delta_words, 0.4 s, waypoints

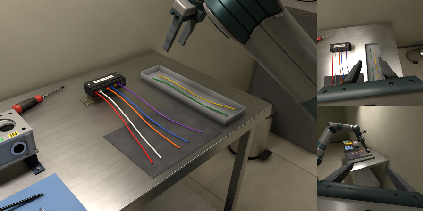R 599 234 1157, -91 32 -26, -24 12 96, 128. L 62 366 929, -30 91 29, 70 0 71, 64. Base. Camera 542, 1 55 84, 100 -3 0

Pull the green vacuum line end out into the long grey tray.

done
